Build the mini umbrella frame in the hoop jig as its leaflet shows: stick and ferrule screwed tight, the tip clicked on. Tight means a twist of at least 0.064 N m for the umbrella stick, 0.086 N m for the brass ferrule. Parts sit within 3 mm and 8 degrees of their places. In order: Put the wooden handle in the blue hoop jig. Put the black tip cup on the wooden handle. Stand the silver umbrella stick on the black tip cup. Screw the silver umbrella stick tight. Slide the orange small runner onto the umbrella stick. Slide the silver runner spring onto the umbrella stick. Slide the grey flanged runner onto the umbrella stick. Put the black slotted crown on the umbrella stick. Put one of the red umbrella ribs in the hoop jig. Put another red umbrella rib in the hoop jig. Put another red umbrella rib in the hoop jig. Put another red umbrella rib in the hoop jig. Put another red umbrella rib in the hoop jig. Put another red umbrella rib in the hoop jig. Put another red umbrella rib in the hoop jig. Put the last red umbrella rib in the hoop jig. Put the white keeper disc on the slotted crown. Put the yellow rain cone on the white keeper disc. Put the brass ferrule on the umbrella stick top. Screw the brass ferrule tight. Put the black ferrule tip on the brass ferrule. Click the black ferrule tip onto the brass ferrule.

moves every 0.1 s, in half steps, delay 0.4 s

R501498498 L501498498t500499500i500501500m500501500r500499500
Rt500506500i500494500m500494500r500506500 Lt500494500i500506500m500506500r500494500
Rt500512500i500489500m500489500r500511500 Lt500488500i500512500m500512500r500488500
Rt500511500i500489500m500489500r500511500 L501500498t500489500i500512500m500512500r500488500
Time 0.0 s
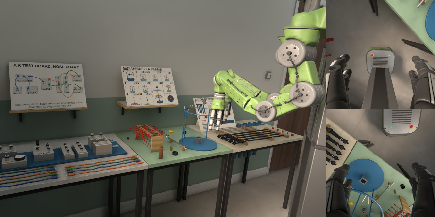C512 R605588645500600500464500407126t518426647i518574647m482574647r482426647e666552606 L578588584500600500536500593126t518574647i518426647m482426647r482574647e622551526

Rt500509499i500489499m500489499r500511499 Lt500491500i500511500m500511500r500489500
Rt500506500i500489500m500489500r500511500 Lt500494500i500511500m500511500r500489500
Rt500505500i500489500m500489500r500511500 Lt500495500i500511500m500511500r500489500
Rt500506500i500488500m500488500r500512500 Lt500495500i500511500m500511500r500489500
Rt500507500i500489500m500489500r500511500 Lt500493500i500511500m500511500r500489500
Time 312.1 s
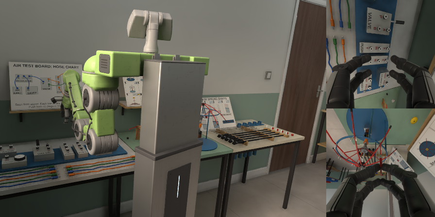C512 R536557692560573534449502586000t518494646i518508646m482504645r482494645e505570621 L374593588479593531448463577040t518528647i518472646m482472647r482528646e421584520

R609472510491500518500
R608484507489500520500
R607502503487504526500
R602520498486506529500
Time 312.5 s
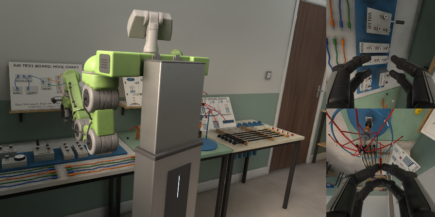C512 R558548698552580531447501585000t518494646i518508646m482504645r482494645e520557628 L374593588479593531448463577040t518528647i518472646m482472647r482528646e421584520

R581538492487506526500
R551552488491504518500e533466477 Le499502502
R516566488
R490572489501502502500
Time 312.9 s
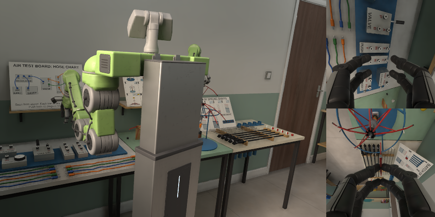C512 R581546700539589522448501586000t518494646i518508646m482504645r482494645e538542632 L374593588479593531448463577040t518528647i518472646m482472647r482528646e421584520

R480578489
R482572489
R487558488
R492538492
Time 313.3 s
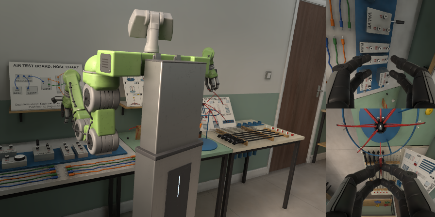C512 R593554698526595514451501587000t518494646i518508646m482504645r482494645e547536629 L375593588479593531448462577040t518528647i518472646m482472647r482528646e421585520

R495516495
R497504495
hold
hold
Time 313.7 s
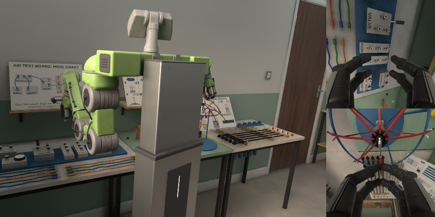C512 R589571696527595515452500587000t518494646i518508646m482504645r482494645e545551627 L374593589479593531448463577040t518528647i518472646m482472647r482528646e421585520

hold
hold
R499496496
hold
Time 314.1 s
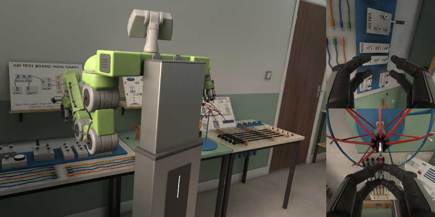C512 R588574696526595514452500588000t518494646i518508646m482504645r482494645e545554627 L374593588479593531448463577040t518528647i518472646m482472647r482528646e421585520

hold
hold
R495504495496498499500
R491508494494498498500
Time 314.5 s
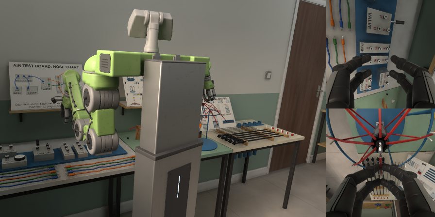C512 R588573696526595514452500588000t518494646i518508646m482504645r482494645e545554627 L374593588479593531448463577040t518528647i518472646m482472647r482528646e421585520

R491510496
R495508497499500498500
R499504496
hold
hold
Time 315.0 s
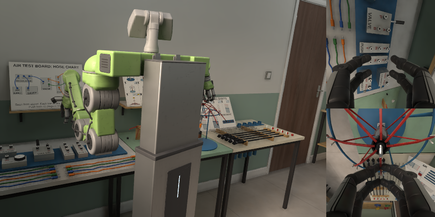C512 R587575695527596512451502587000t518494646i518508646m482504645r482494645e544554627 L374593588479593531448463577040t518528647i518472646m482472647r482528646e421585520

R499500496
R497502495
R495502495
R495502495
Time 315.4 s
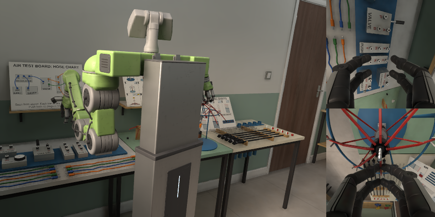C512 R587576695528595512451504587000t518494646i518508646m482504645r482494645e543555627 L374593588479593531448463577040t518528647i518472646m482472647r482528646e421585520

R497502495
R501504496
R503504497
R503504497
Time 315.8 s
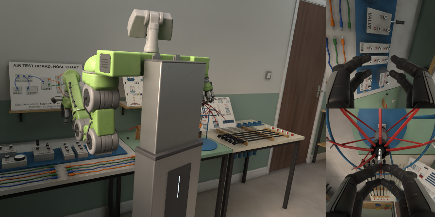C512 R586577695528595512451504587000t518494646i518508646m482504645r482494645e543556626 L374593588479593531448463577040t518528647i518472646m482472647r482528646e421585520

hold
hold
hold
R501498498
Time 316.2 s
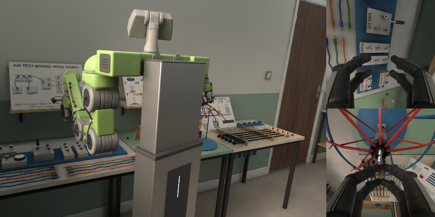C512 R587578695528595512451504587000t518494646i518508646m482504645r482494645e543557626 L374593588479593531448463577040t518528647i518472646m482472647r482528646e421585520

hold
R502498499
hold
R503496497
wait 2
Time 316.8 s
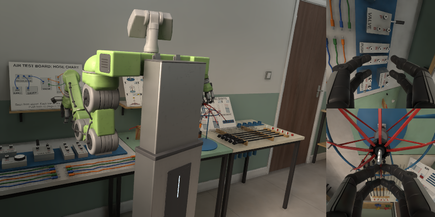C512 R587578695528595512451504587000t518494646i518508646m482504645r482494645e543557626 L374593588479593531448463577040t518528647i518472646m482472647r482528646e421585520

hold
hold
Rt500507497i500488495m500489495r500511495
Rt500501500i500499500m500499500r500501500
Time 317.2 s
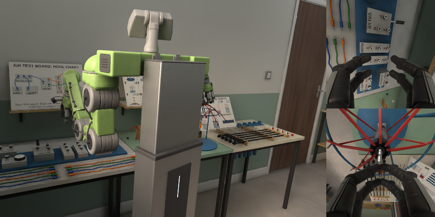C512 R587578695528595512451504587000t518494646i518508646m482504645r482494645e543557626 L374593588479593531448463577040t518528647i518472646m482472647r482528646e421585520

Rt500499500i500501500m500501500r500499500
Rt500499500i500502500m500501500r500498500
Rt500498499i500502499m500502499r500498499
Rt500498499i500502499m500502499r500498499
hold
Rt500498500i500501500m500503500r500498500
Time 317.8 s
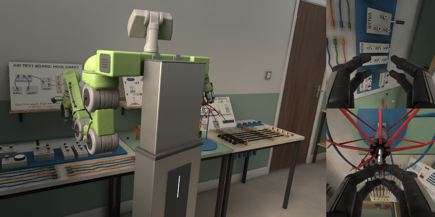C512 R587578695528595512451504587000t518493647i518509646m482506646r482493646e543557626 L374593588479593531448463577040t518528647i518472646m482472647r482528646e421585520

Rt500498501i500500501m500504501r500498501
Ri500500501r500498501
R499494498i500500501r500498501
R497488497
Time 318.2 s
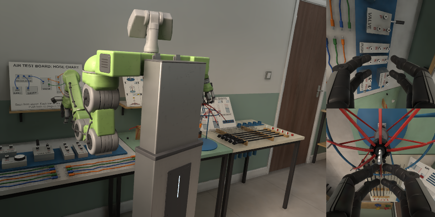C512 R587578695528595512451504587006t518490646i518512645m482508645r482491645e543557626 L374593588479593531448463577040t518528647i518472646m482472647r482528646e421585520

R493474494
R487454493501500496500t500499500
R475434492505502489500t500498500i500502500m500503500r500498500
R461418490507502479500
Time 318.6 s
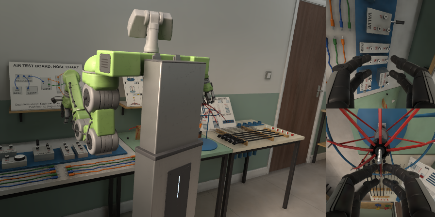C512 R587578695528595512451504587008t518488647i518512646m482511646r482488646e543556627 L374593588479593531448463577040t518528647i518472646m482472647r482528646e421585520

R447422488509502471500
R433442487510500470500t500499500
R422478482509498473500
R413514475506496479500
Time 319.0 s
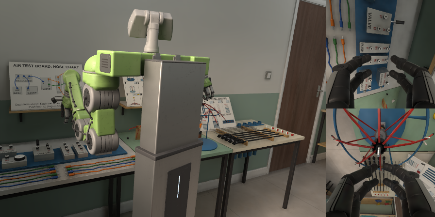C512 R584567695533593514452504587010t518487647i518513647m482513646r482487646e541552626 L374593588479593531448463577040t518528647i518472646m482472647r482528646e421585520

R408542472503496482500
R405552469502496484500
R403554469502494486500
R405554469501494488500
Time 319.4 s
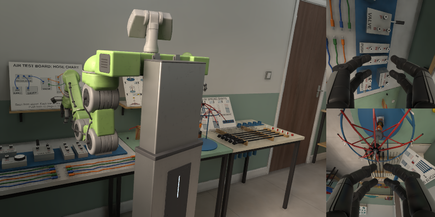C512 R570558692551584521452507587013t518486647i518514647m482514646r482486646e528555623 L374593588479593531448463577040t518528647i518472646m482472647r482528646e421585520

R404556471499494487500
R404556471500496485500
R404556471502496486500
R405556469502494486500
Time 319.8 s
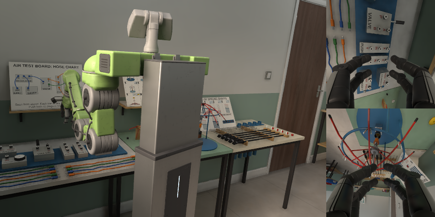C512 R552567687558577525449510586013t518486647i518514647m482514646r482486646e514570614 L374593588479593531448463577040t518528647i518472646m482472647r482528646e421585520

R403556469502494486500
R402556471502494486500
R404554471501494488500
R404554471501494488500
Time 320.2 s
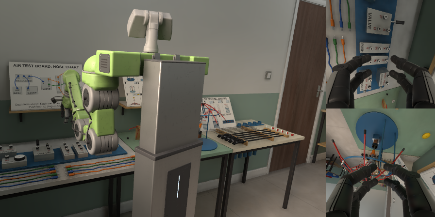C512 R530579681565570529447515583013t518486647i518514647m482514646r482486646e504582605 L374593588479593531448463577040t518528647i518472646m482472647r482528646e421585520

R404554473503494488500
R404552473505494489500
R406550473503496488500
R406550473503496488500
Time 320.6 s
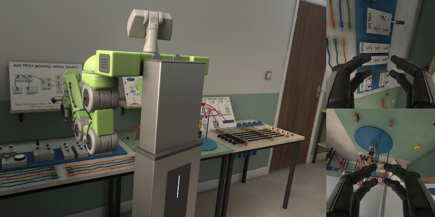C512 R510591675570563534444519581013t518486647i518514647m482514646r482486646e495591596 L374593588479593531448463577040t518528647i518472646m482472647r482528646e421585520

R404550473505494489500
R403550475504494491500
R407548486505498497500
R412544506506504508500
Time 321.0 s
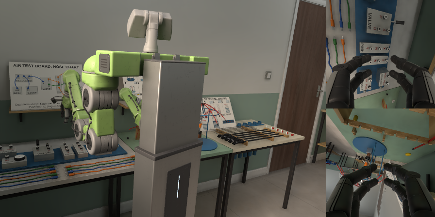C512 R489601670575555538443522580013t518486647i518514647m482514646r482486646e488596590 L374593588479593531448463577040t518528647i518472646m482472647r482528646e421585520

R416538528511510521500
R421532548512516532500
R437524552512516534500
R456514542509512527500
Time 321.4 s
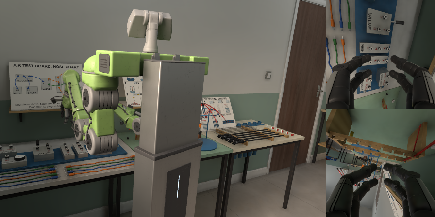C512 R469612666577549541443522579013t518486647i518514647m482514646r482486646e479597589 L374593588479593531448463577040t518528647i518472646m482472647r482528646e421585520

R475508525508506519500
hold
hold
R502498499
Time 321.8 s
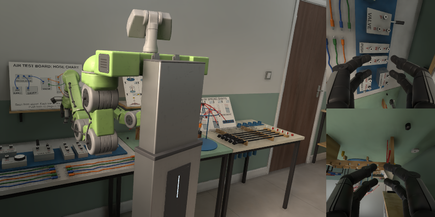C512 R453619675571560537450505587013t518486647i518514647m482515646r482486646e467591599 L374594588479593531448463577040t518528647i518472646m482472647r482528646e421585520

hold
R506502502
R513508505499498502500
R520516509
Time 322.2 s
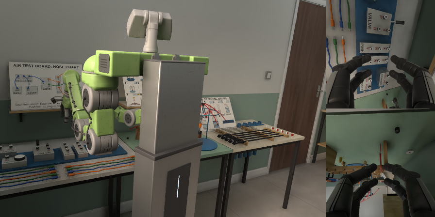C512 R451620678568563538452500588013t518486647i518514647m482515646r482486646e465589602 L374593588479593531448463577040t518528647i518472646m482472647r482528646e421585520

R528520513
R526520511500498500500
R519514507
R512508503
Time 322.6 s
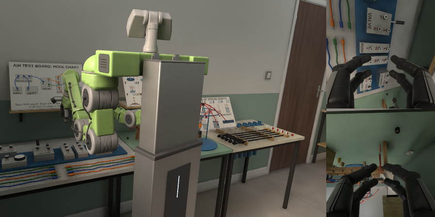C512 R452621679567563538451500587013t518486647i518514647m482515646r482486646e466590602 L374593588479593531448463577040t518528647i518472646m482472647r482528646e421585520

hold
hold
hold
Rt500505500i500495500m500496500r500504500
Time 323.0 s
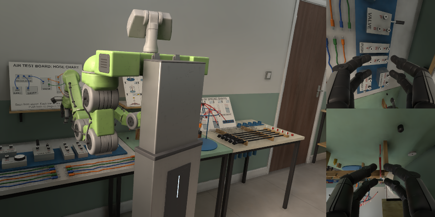C512 R457625681567563539450500587013t518486647i518514647m482515646r482486646e469594602 L374593588479593531448463577040t518528647i518472646m482472647r482528646e421585520

hold
Rt500505500i500495500m500496500
Rt500505500i500495500m500496500r500504500
Rt500505500i500495500m500496500r500504500
Rt500501500i500499500m500496501r500504501
Rt500499499m500496500r500504500
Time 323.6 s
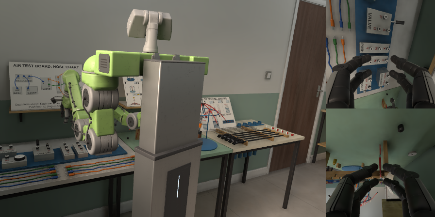C512 R457626681567563539450500586006t518489647i518511647m482512646r482488646e469594602 L374593588479593531448463577040t518528647i518472646m482472647r482528646e421585520

Rt500505498i500493497m500497498r500503498
Rt500512495i500484493m500489494r500511494
Rt500517492i500477488m500481489r500519489
Rt500517491i500475486m500479488r500521488
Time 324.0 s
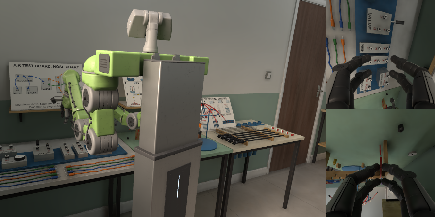C512 R457626681567563539450500586001t518492647i518509648m482508647r482493647e469594602 L374593588479593531448463577040t518528647i518472646m482472647r482528646e421585520

Ri500475487m500480489r500520489
Rt500516492
hold
hold
